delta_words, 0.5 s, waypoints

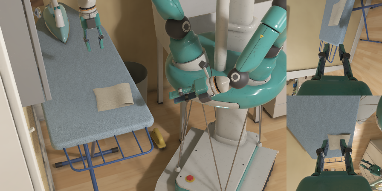R -243 953 1585, 7 99 -11, 97 -4 23, 36. L 54 1037 1344, -90 41 15, 44 82 36, 28. Camera 1996, -4 60 80, 100 6 0

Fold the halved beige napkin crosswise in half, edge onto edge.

done
